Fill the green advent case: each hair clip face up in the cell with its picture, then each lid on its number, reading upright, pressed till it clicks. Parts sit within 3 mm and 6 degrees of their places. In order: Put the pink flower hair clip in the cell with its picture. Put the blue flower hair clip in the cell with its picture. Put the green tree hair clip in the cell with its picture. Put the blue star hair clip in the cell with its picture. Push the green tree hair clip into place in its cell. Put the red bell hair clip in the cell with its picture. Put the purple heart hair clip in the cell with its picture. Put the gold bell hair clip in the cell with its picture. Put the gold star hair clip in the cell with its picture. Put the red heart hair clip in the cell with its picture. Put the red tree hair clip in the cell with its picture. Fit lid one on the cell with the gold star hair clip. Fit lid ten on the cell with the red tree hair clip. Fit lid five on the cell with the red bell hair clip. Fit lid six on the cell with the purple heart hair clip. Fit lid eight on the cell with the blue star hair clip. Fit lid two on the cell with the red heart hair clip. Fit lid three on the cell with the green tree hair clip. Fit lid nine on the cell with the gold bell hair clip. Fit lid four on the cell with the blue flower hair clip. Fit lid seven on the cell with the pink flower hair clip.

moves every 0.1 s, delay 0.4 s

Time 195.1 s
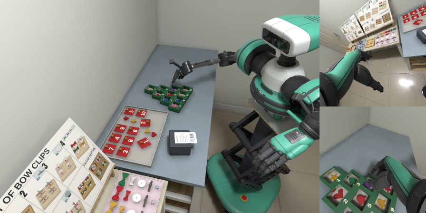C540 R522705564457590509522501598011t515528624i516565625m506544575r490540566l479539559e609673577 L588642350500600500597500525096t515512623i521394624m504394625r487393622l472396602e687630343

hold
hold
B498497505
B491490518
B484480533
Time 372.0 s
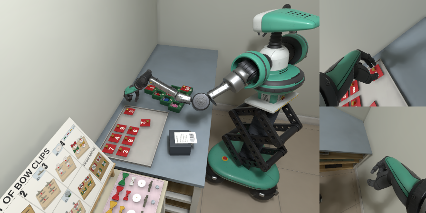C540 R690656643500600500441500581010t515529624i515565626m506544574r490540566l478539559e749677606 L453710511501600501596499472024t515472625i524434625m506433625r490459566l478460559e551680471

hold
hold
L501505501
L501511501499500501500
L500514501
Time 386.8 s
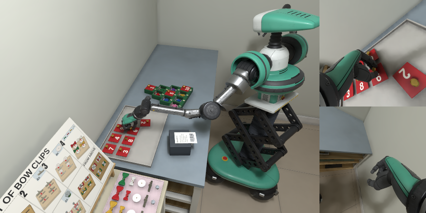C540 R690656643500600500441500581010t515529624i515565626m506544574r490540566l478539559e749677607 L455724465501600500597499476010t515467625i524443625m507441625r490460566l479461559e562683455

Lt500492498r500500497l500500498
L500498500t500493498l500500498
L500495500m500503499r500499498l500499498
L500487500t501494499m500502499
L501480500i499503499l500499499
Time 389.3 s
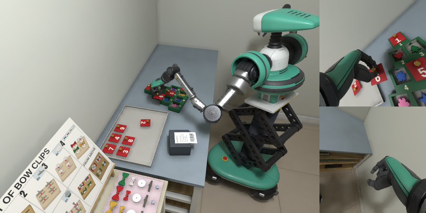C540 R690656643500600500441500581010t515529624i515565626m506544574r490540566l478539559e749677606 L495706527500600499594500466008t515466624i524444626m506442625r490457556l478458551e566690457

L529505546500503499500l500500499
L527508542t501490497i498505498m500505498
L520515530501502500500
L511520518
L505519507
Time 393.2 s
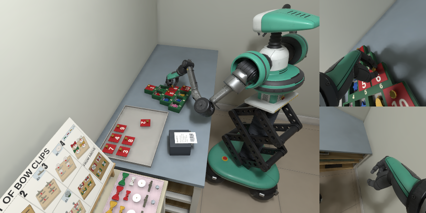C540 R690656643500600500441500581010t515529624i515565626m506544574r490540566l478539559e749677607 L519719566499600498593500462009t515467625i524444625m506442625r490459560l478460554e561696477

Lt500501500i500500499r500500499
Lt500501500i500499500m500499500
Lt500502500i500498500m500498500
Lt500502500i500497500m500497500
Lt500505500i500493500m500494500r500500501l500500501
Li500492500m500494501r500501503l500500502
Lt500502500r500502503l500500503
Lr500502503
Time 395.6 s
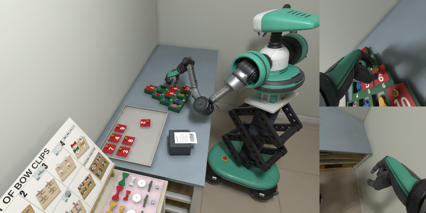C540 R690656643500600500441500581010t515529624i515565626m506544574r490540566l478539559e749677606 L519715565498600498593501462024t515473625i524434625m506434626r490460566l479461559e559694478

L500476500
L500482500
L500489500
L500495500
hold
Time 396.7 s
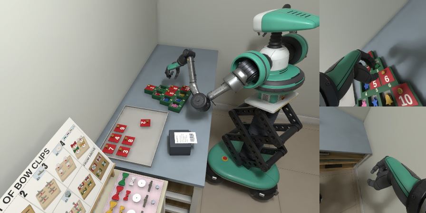C540 R690656643500600500441500581010t515529624i515565626m506544574r490540566l478539559e749677606 L519700566498600498593501462024t515473625i524434625m506434626r490460566l479461559e556691482

R500481499e500480495 L501481499e514488508
R499488501e500487496 L500488500e513494508
R499497502e499496498 L500498501e510503508
L500503501e506506506
hold
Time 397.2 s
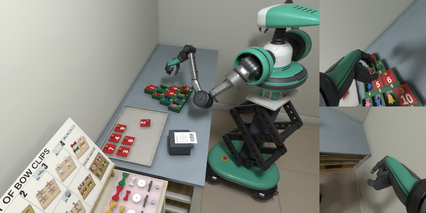C540 R690648642500600501441500581010t515529624i515565626m506544574r490540566l478539559e749670606 L519692565498600499593502462024t515473625i524434625m506434626r490460566l479461559e559688485

L500498500500500500500
hold
R500499499 B499501499
B495506499
B489514498
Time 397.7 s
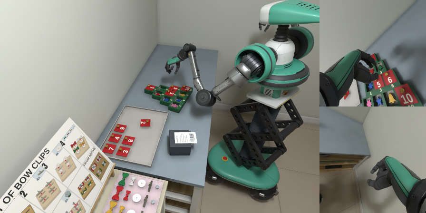C540 R690647643500600500441500580010t515529624i515565626m506544574r490540566l478539559e749667605 L519691566498600498593501462024t515473625i524434625m506434626r490460566l479461559e564688488

L499499497 B482523498
B477531497
B473536497
B471538496
B471538496
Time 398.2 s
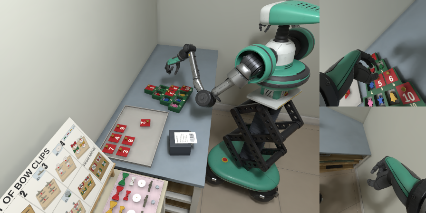C540 R689647639500600500441500581010t515529624i515565626m506544574r490540566l478539559e748667602 L519691563498600498592501462024t515473625i524434625m506434626r490460566l479461559e563688485

B473536496
B476531497
B481524498
B488516498
hold
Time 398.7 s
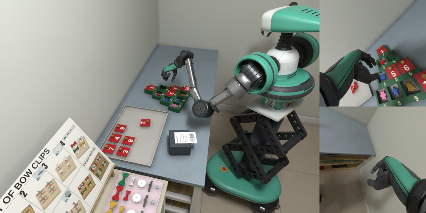C540 R684646615500600500442500581010t515529624i515565626m506544574r490540566l478539559e743667579 L512690541498600498592501461024t515473625i524434625m506434626r490460566l479461559e556688464

hold
hold
hold
hold
hold
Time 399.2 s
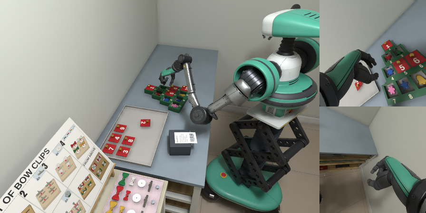C540 R681646603500600501443500582010t515529624i515565626m506544574r490540566l478539559e740667565 L509690531498600499592501460024t515473625i524434625m506434626r490460566l479461559e552688452

hold
hold
hold
Le491490491
Le483480483
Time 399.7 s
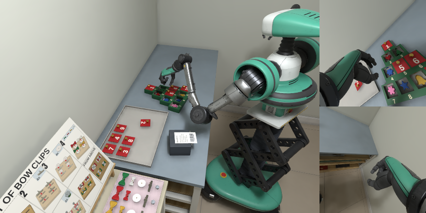C540 R681646604500600500443500582010t515529624i515565626m506544574r490540566l478539559e740667565 L509690531498600498592501460024t515473625i524434625m506434626r490460566l479461559e552688452

Le480475481
Le482474483
L501500500e483473484
L500500500e488478488
L500500499e494489494
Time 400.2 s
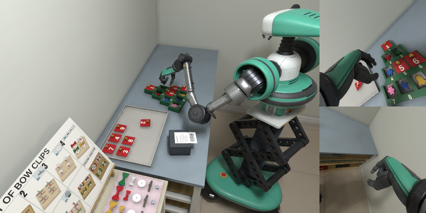C540 R682646604500600500443500582010t515529624i515565626m506544574r490540566l478539559e740667565 L509690531498600498592501460024t515473625i524434625m506434626r490460566l479461559e548684449

hold
hold
hold
hold
L498501496
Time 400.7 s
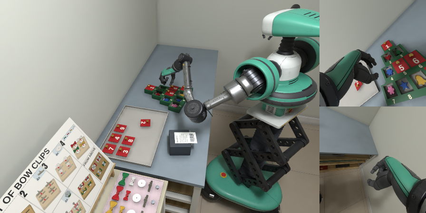C540 R682646604500600500443500582010t515529624i515565626m506544574r490540566l478539559e740667565 L510691531498600498592501460024t515473625i524434625m506434626r490460566l479461559e541673442

L494502491500501500500
L488503483500502500500
L483505474500503499500
L477508465500504499500
L472509459500505499500
L470509456501505500500
L470508456501505500500e516494466
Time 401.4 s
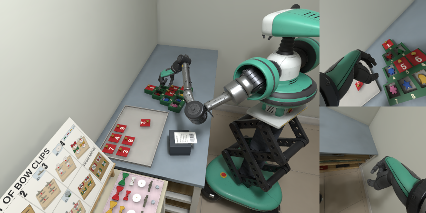C540 R682647604500600500443500582010t515529624i515565626m506544574r490540566l478539559e740667565 L507691528498600498591501459024t515473625i524434625m506434626r490460566l479461559e541672438

L469509456500505500500
L468509455500505500500
L468509454500505500500
L469510454500504500500
L469510454499504500500
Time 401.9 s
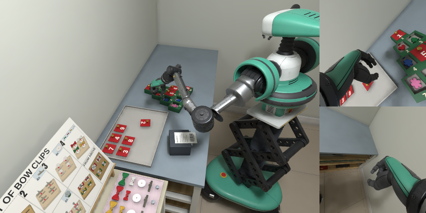C540 R682646604500600500443500582010t515529624i515565626m506544574r490540566l478539559e740667565 L493696507499600500587501451024t515473625i524434625m506434626r490460566l479461559e546663417

L469509455499505500500
L469509455500505500500
L469510455500505500500
L469511455500505500500
L469512456500505500500
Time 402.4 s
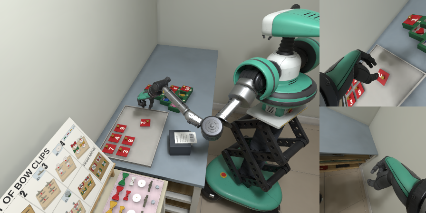C540 R682646604500600500443500582010t515529624i515565626m506544574r490540566l478539559e740667565 L477701483499600500583500444024t515473625i524434625m506434626r490460566l479461559e555670410

L471514458500505500500
L473516462499505500500
L479519470499504500500
L485519478500503500500
L493517488
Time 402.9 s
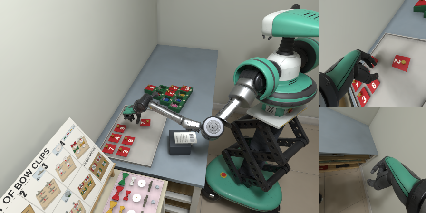C540 R682646604500600500443500582010t515529624i515565626m506544574r490540566l478539559e740667565 L461706460501600501577500436024t515473625i524434625m506434626r490460566l479461560e554669411

L497512496
L500507500499500501500
hold
hold
hold
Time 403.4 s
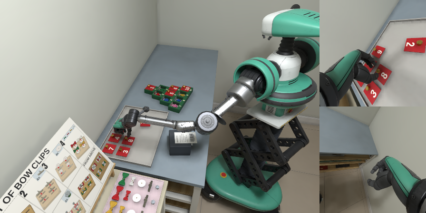C540 R681646604500600500443500582010t515529624i515565626m506544574r490540566l478539559e740667565 L451716446502600501573499431024t515473625i524434625m506434626r490460566l479461560e549667416

hold
hold
L500499499
hold
L500500499
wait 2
L500505500
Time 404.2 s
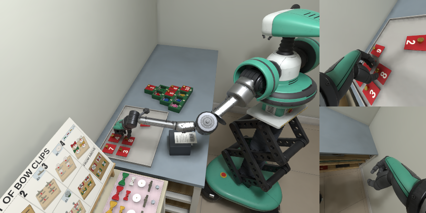C540 R682646604500600500443500582010t515529624i515565626m506544574r490540566l478539559e740667565 L451717446501600500573499431024t515473625i524434625m506434626r490460566l479461560e549667416

L499511501500501500500
L499514501
L499513501500501501500
L499510500
L500506500
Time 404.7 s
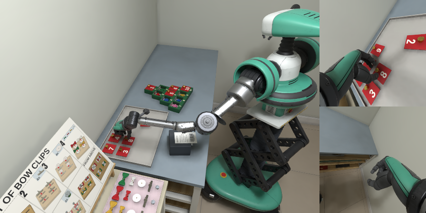C540 R682646604500600500443500582010t515529624i515565626m506544574r490540566l478539559e740667565 L451719445501600500573499431024t515473625i524434625m506434626r490460566l479461560e549668416

L500502500
hold
hold
Lt500496500i500503500m501504500
Lt500493500i500505500m501506500
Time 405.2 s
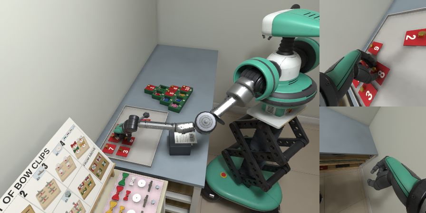C540 R682646604500600500443500582010t515529624i515565626m506544574r490540566l478539559e740667565 L451724446500600500572500430024t515473625i524434625m506434626r490460566l479461560e548669418

Li500505500
Lt500494500i500506500m500505500
Lt500497499i499501500m500502499
Lt500494498i499502499m499504498r500500499l500500499
Lt501492497i499502499m499504498r500500497l500500497
hold
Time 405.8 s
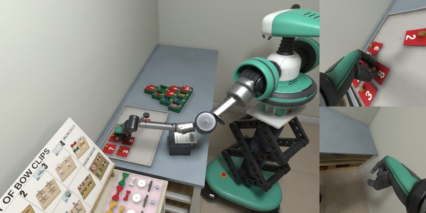C540 R682646604500600500443500582010t515529624i515565626m506544574r490540566l478539559e740667565 L451724446500600500572500430013t515467625i524438626m507439626r490460566l479461560e548669418

Lt500492498i500504499m500505498r500500497l501500497
Lt500494498r500500497l501499498
Ll501499498
Li499503499r500500497l500500498
L500498500e499496498
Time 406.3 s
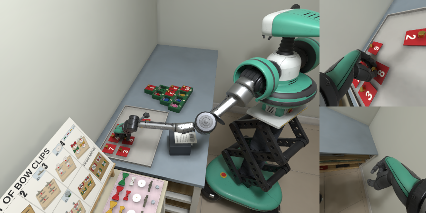C540 R682646604500600500443500582010t515529624i515565626m506544574r490540566l478539559e740667565 L451724446500600500572500430009t516464624i523440625m506440625r490460563l479460557e549669418

L500495500r500499497l500500498
L500488499
L501481500
L501474502t499493498r500499498l500499499
L504470505500501500500
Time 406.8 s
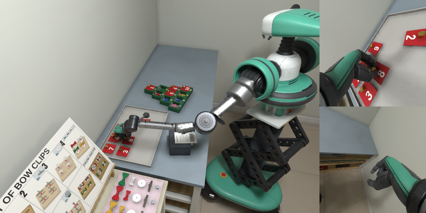C540 R682646604500600500443500582010t515529624i515565626m506544574r490540566l478539559e740667565 L450724446500600500572500430009t516465624i524441625m506441625r490460560l479460554e548669418

L514472516500502500500
L525477528500503499500r499499499
L533484536500503499500t500492498i499503499
L536489540500503500500t500491497i499504498m500505498l500499499
L537495542501504499500t500489497
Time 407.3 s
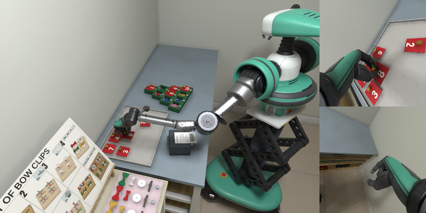C540 R682646604500600500443500582010t515529624i515565626m506544574r490540566l478539559e740667565 L452712447500600500571500430009t515465624i524441625m506441625r490458557l478459552e549666415

L537498543501504499500
L537499543501504499500t500490497r500499500e508505496
L537499542501504500500m500506498
L537500542501504499500
L537500542501504499500
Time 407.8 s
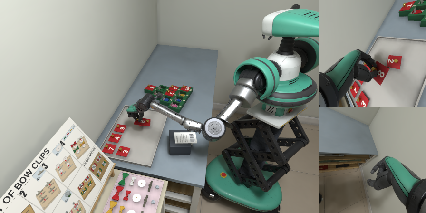C540 R682646604500600500443500582010t515529624i515565626m506544574r490540566l478539559e740667565 L469706467500600500567500426008t515464624i523441624m506441625r490458556l478458551e556670409

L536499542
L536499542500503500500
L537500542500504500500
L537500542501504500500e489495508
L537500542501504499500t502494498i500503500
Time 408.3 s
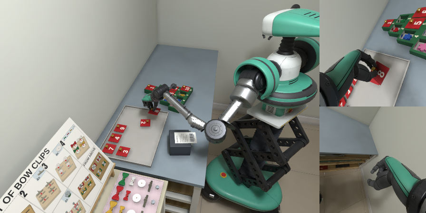C540 R682646604500600500443500582010t515529624i515565626m506544574r490540566l478539559e740667565 L488706489500600500562500421008t515464624i523441624m507441625r490457556l478458551e559673409

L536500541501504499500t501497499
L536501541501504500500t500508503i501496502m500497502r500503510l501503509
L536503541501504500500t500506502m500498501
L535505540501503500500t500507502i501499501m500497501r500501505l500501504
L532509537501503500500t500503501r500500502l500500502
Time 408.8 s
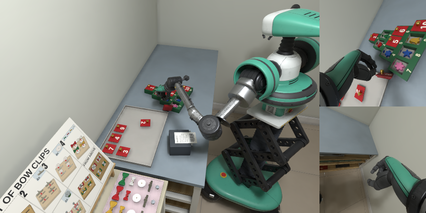C540 R682646604500600500443500582010t515529624i515565626m506544574r490540566l478539559e740667565 L507706511500600500557500418000t515456622i523445624m506446624r490457556l478458551e554671413

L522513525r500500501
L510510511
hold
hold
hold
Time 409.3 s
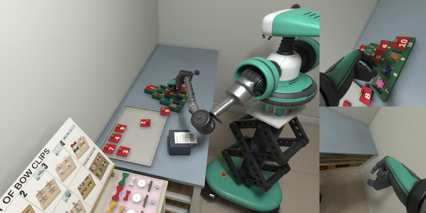C540 R682646604500600500443500582010t515529624i515565626m506544574r490540566l478539559e740667565 L525709532500600501552501414006t515464624i524443625m506443625r490460565l478461559e548675426

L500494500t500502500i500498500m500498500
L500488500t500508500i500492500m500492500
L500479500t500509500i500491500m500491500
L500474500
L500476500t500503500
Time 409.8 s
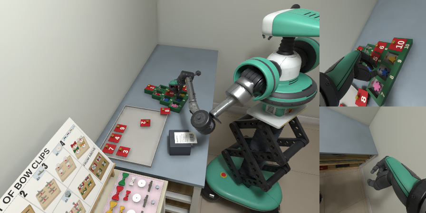C540 R682646604500600500443500582010t515529624i515565626m506544574r490540566l478539559e740667565 L526711533500600501552501414006t515464625i524443625m506443625r490460566l479461560e549677428

L500484500
L500492500
hold
hold
hold
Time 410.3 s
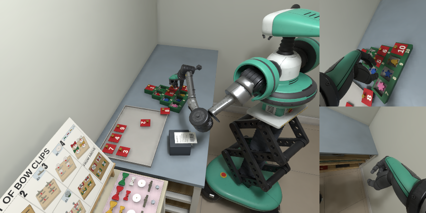C540 R682646604500600500443500582010t515529624i515565626m506544574r490540566l478539559e740667565 L526700533500600502552501414024t515473625i524434625m506433625r490460566l479461560e546675429

L497501496
L493503492
L486506484
L480508476500501500500
L473511467499501500500
L468513462499502500500
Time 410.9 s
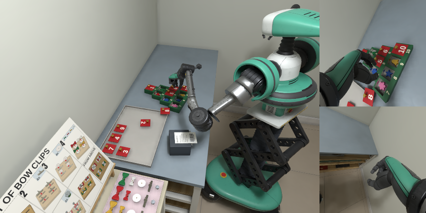C540 R682647604500600500443500582010t515529624i515565626m506544574r490540566l478539559e740667565 L525699532500600501552501414025t515473625i524434625m506433625r490460566l479461560e546674429

L466515461e516500476
L468517462500501500500
L474519469
L481519478499501500500
L490516489
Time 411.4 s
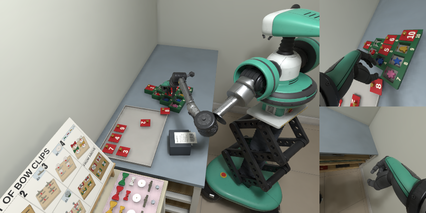C540 R682646604500600500443500582010t515529624i515565626m506544574r490540566l478539559e740667565 L512705517500600501550501413025t515473625i524434625m506433625r490460566l479461560e549669417

L497512496
hold
L500502500
hold
hold
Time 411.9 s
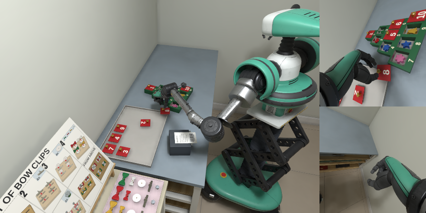C540 R682646604500600500443500582010t515529624i515565626m506544574r490540566l478539559e740667565 L502714505501600501549500413025t515473625i524434625m506433625r490460566l479461560e556672411

hold
hold
hold
L501499501
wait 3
L500506499
L500511499
L500515499
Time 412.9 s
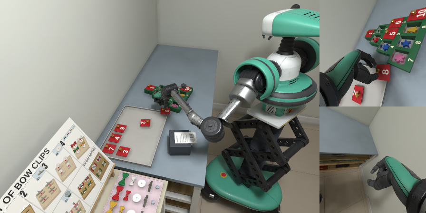C540 R682646604500600500443500582010t515529624i515565626m506544574r490540566l478539559e740667565 L502715505500600500549500413025t515473625i524434625m506433625r490460566l479461560e556672411

L500514499
L500510500
L500506500
hold
hold
Lt500496500i500503500m500502500
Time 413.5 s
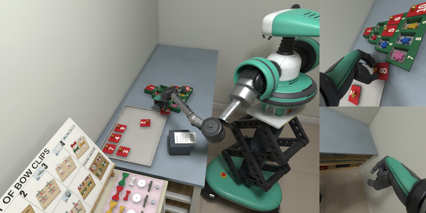C540 R682646604500600500443500582010t515529624i515565626m506544574r490540566l478539559e740667565 L502720505500600500549500413025t515473625i524434625m506433625r490460566l479461560e557673411

Lt500494500i500505500m500505500
Lt500494500
Lt500495500i499505500m500505500
Lt500496500i500505500m500505500
Lt500499500i500501500m500501500
